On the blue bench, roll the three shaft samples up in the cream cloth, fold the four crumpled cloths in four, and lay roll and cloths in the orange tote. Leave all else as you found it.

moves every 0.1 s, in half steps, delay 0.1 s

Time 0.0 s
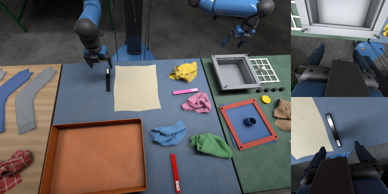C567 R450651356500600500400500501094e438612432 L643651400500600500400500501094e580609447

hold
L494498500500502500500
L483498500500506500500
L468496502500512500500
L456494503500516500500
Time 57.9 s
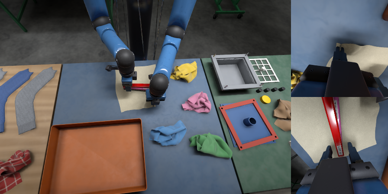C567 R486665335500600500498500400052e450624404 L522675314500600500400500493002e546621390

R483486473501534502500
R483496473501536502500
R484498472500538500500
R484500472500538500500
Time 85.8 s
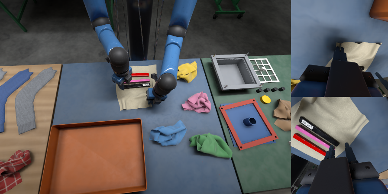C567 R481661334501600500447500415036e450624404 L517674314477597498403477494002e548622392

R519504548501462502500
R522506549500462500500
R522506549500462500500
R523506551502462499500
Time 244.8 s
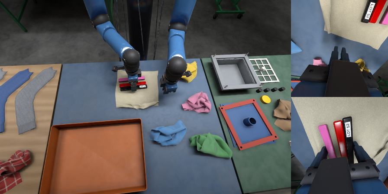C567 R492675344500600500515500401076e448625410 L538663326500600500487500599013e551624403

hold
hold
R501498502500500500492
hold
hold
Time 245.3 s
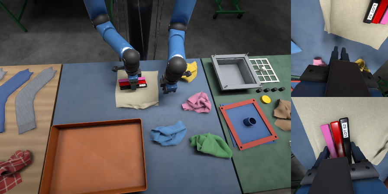C567 R492675344500600500515500401068e448625410 L538663326500600500487500599013e551624403

hold
R500500500500500500487
hold
hold
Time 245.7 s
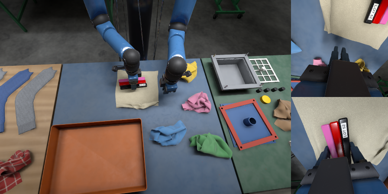C567 R492675344500600500515500401064e448625410 L538663326500600500487500599013e551624403

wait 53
R501498497
R505494491
R511494485500504500500
R514496481500508500500
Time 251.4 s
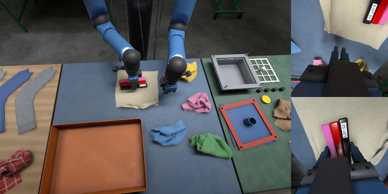C567 R493674343500600500514500401064e449624409 L538663326500600500487500599013e551624403

R515498479500508500500
R516498476500508500500
R517500478500508500500
R517498478500510500500
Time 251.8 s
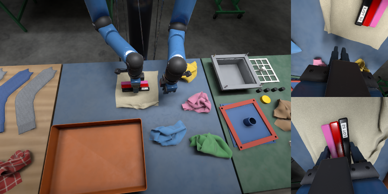C567 R497674337500600500507500400064e453624403 L538663326500600500487500599013e551624403

R515498479500510500500
R515500479500508500500
R511502485
R507502491497502499510
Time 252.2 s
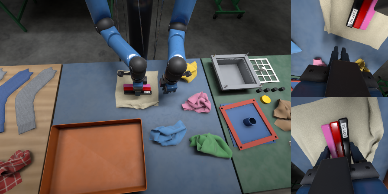C567 R500674333500600500501500400064e455623399 L538663326500600500487500599013e551624403

R503502497
R500500500500500500500
R500500500
hold
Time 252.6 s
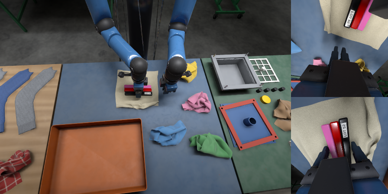C567 R500675332500600500501500400074e456623399 L538663326500600500487500599013e551624403

hold
R500498500
R500490500
R500480500
R500476500
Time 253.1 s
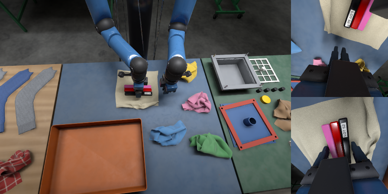C567 R500673332500600500501500400074e456623398 L538663326500600500487500599013e551624403

R500478500
R500478500
R500478500
hold
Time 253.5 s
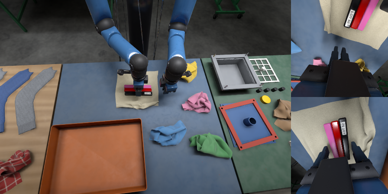C567 R500668332500600500501500400074e456623398 L538663326500600500487500599013e551624403

R500496500
hold
hold
R491500495500500500495 L496500495
R480500488500500500483 L490502491498502501500
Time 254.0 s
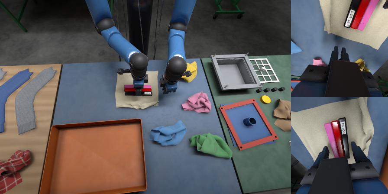C567 R500667332500600500501500400074e456623398 L538663326500600500487500599013e551624403

R468500478498500501500 L483506483497506499500
R458500470498500501471 L478508477497508499500
R452500465 L475508475496506500500
R449500464497500499484 L475508475496506500503
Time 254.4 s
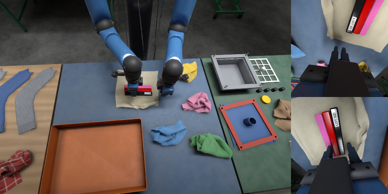C567 R491667326500600499501499400045e455622396 L533665322500600498492502600013e550624399

R452500465 L475508475498508501500
R452500467498500501488 L478508477498508501500
R452500465496500501500 L478512478496506500500
R452502467496500501494 L480518482496506500500
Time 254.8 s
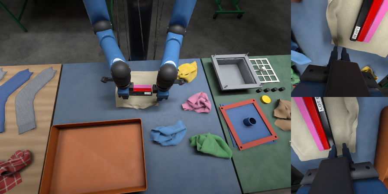C567 R482667319500600498501498400021e453622394 L528667317500600496497504600016e549623396

R462516474 L489526489
R473530481 L496530495
R486532491 L500526500
R497524497 L500516500
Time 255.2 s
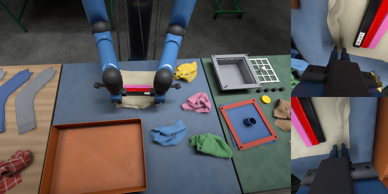C567 R474672314500600497501497400015e452622392 L526673315500600495499505600016e548623394

R500516500 L501510502
R500510500 L500508500
R500506500 L500506500
R500506500500500500508 L500506500500500500507
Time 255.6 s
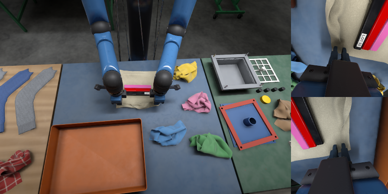C567 R474675314500600496501496400015e452622392 L526675315500600495499505600016e548623395

hold
hold
hold
hold
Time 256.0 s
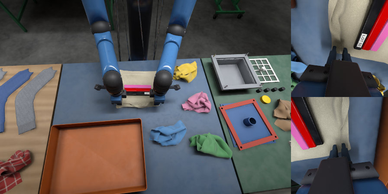C567 R474675314500600496501496400022e452622392 L526675315500600494499506600022e548623395

hold
R501504502500500500508 L500506500500500500508
R499504498 L501506497502500499500
R500504494502500499508 L500506496504500500508
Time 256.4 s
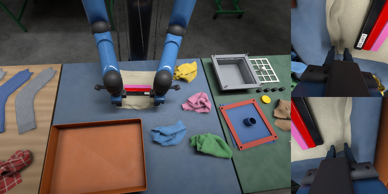C567 R474675314500600496501496400030e452622392 L526675315500600495499505600030e548623394

R499504492 L501506491
R499504492502500499507 L501504491502500499508
R501504491 L501504491
R501504491 L501504491500500500500
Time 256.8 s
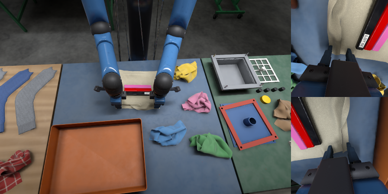C567 R474675312500600498501498400045e452621390 L526675313501600497499503600046e547622392

R500504489500500500500 L500504489
R500504489 L501504491
L501504493500500500500
R501504497500500500500
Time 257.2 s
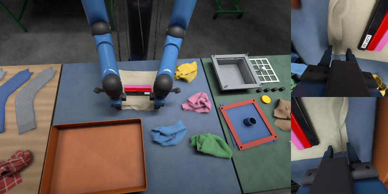C567 R474675310500600498501498400045e453621388 L526675312500600498499502600046e547621390

hold
hold
R500496500
R499488498500500500490
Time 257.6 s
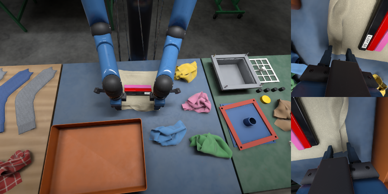C567 R474675310500600498501498400045e453621388 L526675311500600498499502600046e547621389

R500488496497500499485
R502494495
R501500497 L500504500498500501497
L500504500498500501490
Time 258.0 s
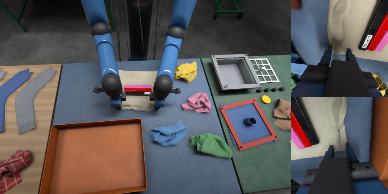C567 R474674310500600497501497400033e453621388 L526675311500600498499502600046e547621389

L502504499500500500490
R500500500500500500487 L502504499500500500490
L499504498498500501506
hold
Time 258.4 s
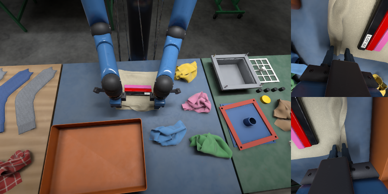C567 R474674310500600497501497400017e453621388 L526675311500600498499502600037e547621389

L500504500
hold
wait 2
R500504500
R499510498
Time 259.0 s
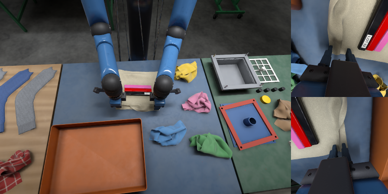C567 R474674310500600497501497400017e453621388 L526675311500600498499502600045e547621389

R500510500
R502508499500500500508 L501504502500500500508
hold
hold
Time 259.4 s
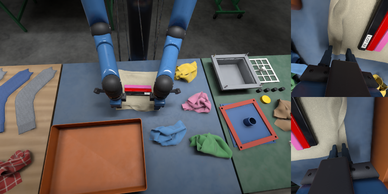C567 R474675309500600497501497400017e453620388 L526675311500600498499502600045e547621389

hold
R500504500500500500509 L502504499500498500507
R499504496 L501504497
R500504494503500501509 L500504494500500500507
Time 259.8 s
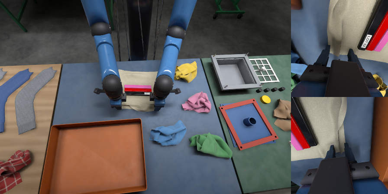C567 R474675309500600497501497400034e453620388 L526675311500600498499502600060e547621389

R500504489 L501504491
R500504489502500499509 L501504491500500500507
R500504489 L501504491
R500504489500500500508 L501504491502500499507
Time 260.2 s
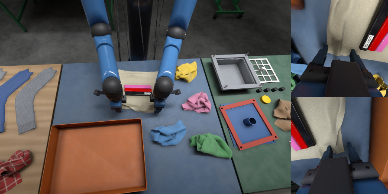C567 R474676307500600499501499400052e453620385 L526675310500600499499501600074e546621387

R500502489 L501504491
R498502490500500500509 L501504491500500500507
R498504490 L501504491
R500502489 L501504491
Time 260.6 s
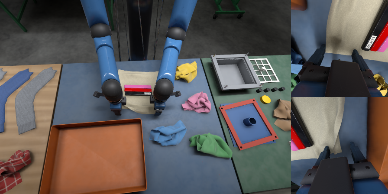C567 R474676305500600499501499400069e454619383 L526675308500600500499500600088e546620385

R500502489500500500500 L501504491
R500504489 L501504491
hold
hold
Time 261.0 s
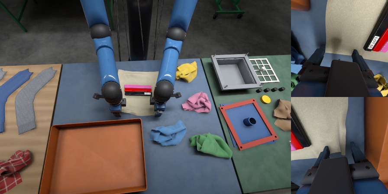C567 R474676303500600500501500400069e454618380 L526675306500600500499500600089e546619383

R499502498
hold
L500502500
R499494498 L500494500
R500484500 L500484500500502500497
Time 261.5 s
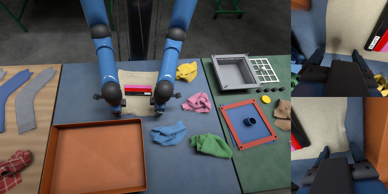C567 R474676303500600500501500400069e454618380 L526675306500600500499500600088e546619383

R500470506500496500500 L499470507500506500496
R502462516500490500497 L498464516500510500500
R502472532500480500500 L499472529500520500500
R501486545500472500500 L499486541500530500500
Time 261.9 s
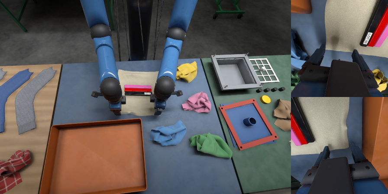C567 R474669305500600500507500400069e454618382 L526669308500600500505500600086e546620385

R502494549500468500500 L499494546500534500495
R502496549500468500496 L499498546500534500491
R502498549500468500500 L499498546502534499500
R502500549502468499500 L498498544502534499497
